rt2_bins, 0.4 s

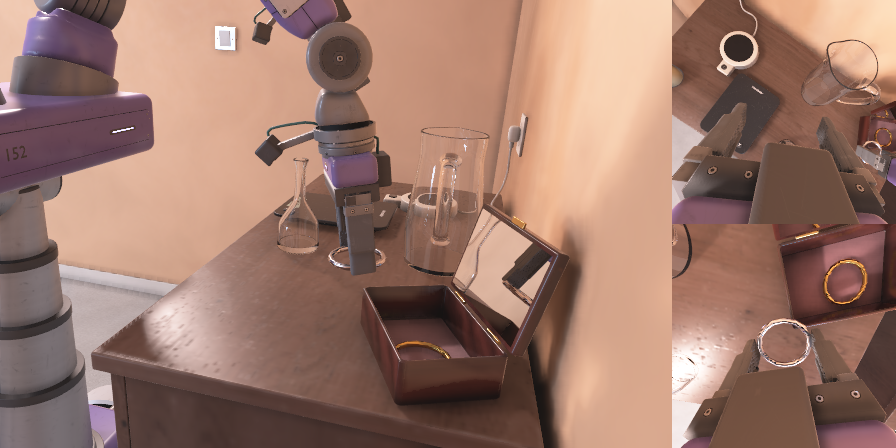R 571 -59 92, 15 6 -99, 39 -92 0, 69. L 489 219 275, 52 24 -82, 42 -91 0, 94. Camera 681 -634 324, -22 92 -32, 97 25 6

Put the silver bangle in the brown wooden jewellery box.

0 181 95 123 131 124 128 82 128 128 128 128 128 128 0
